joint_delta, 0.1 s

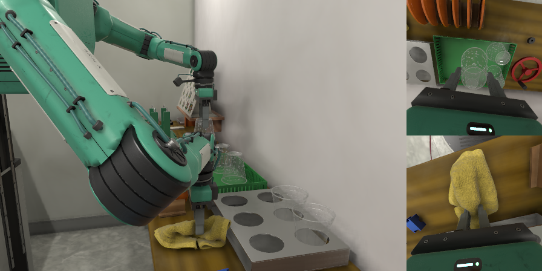R joints 42 30 -85 104 44 -81 74, 418 -78 37, 1 1 -100, -4 100 1, 18. L joints 67 62 -85 120 72 -82 62, 470 291 231, 1 0 -100, -5 100 0, 59. Torso joints 817. Base. Camera 347 -817 452, 11 97 -23, 99 -11 0

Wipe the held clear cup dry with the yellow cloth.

R518509518547523456513492 L500500500500500500500498 B500500500
